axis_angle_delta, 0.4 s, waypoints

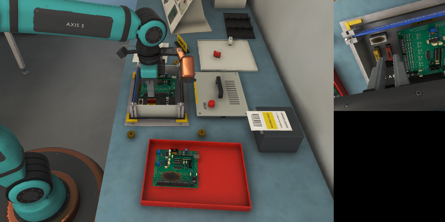R 453 223 68, 0 0 -100, -11 99 0, 15. Camera 582 -466 671, -8 70 -70, 99 11 0

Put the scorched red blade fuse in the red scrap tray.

position: -0.1 0.0 -3.9; rotation: 0.09 -1.00 -0.04 0.1
